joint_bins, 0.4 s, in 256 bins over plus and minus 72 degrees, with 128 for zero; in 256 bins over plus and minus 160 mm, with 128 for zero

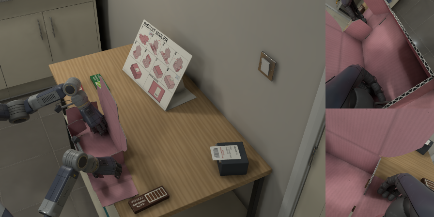R joints 45 58 -66 99 44 -78 44, 553 -152 854, 0 26 -96, 100 -3 -1, 57, tips 14 10 124, 21 82 125, 4 82 125, -12 83 122, -27 84 109. L joints 20 59 -41 70 55 -88 -55, 598 115 835, 19 18 -97, -23 96 13, 13, tips 14 -27 126, 20 -39 112, 4 -70 123, -12 -73 122, -27 -74 109. Torso joints 460. Base. Camera 299 -1198 2092, 33 68 -65, 90 -44 0

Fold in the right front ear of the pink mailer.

115 132 130 121 125 128 134 144 128 129 128 128 128 128 128 128 128 128 128 128 128 128 128 128 128 128 128 128 128 128 0 128 128 128 128 128 128 128 128 128 128 128 128 128 128 128 128 128 128 128
